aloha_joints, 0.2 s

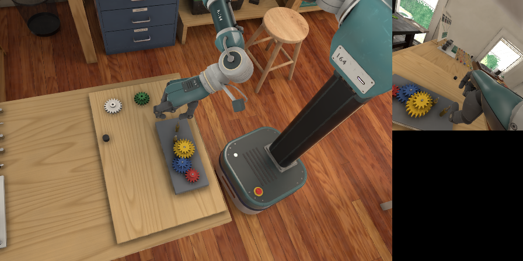R joints 86 47 -102 122 25 -81 103, 558 -111 102, 30 2 -95, 93 -25 28, 23, tips 16 21 107, 16 73 108, 6 44 74, -10 40 65, -21 39 59. Torso joints 690. Base. Camera 761 212 771, -33 -35 -88, -87 47 14
[1.507, 0.821, -1.775, 2.137, 0.442, -1.411, 1.801, 0.24, 0.016, 0.021, 0.107, 0.016, 0.073, 0.108, 0.006, 0.044, 0.074, -0.010, 0.040, 0.065, -0.021, 0.039, 0.059, 0.690, 0.000, 0.000, 0.000]

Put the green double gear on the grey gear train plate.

[1.505, 0.959, -1.808, 2.132, 0.381, -1.279, 1.721, 0.24, 0.016, 0.021, 0.107, 0.016, 0.073, 0.108, 0.006, 0.044, 0.073, -0.010, 0.040, 0.066, -0.021, 0.039, 0.059, 0.691, 0.000, 0.000, 0.000]
